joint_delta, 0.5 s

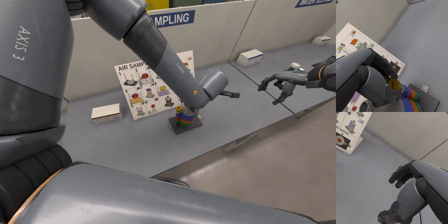R joints 82 108 -85 124 94 -42 14, 541 -342 238, 1 0 -100, 93 37 1, 65, tips 17 6 123, 27 88 125, 6 88 125, -13 41 67. L joints 128 31 -120 120 69 -54 127, 507 -66 172, 1 0 -100, -100 -8 -1, 22, tips 16 -26 123, 25 -64 125, 6 -64 125, -14 -42 57. Torso joints 720. Base. Camera 121 16 585, 57 12 -81, 20 -98 0

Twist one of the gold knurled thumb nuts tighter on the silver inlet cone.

R501501501503499498503501t500500500i500500500m500500500r500500499 L499400561390737325669514t500505500i501491500m500492500r500502508 T499 B500500500
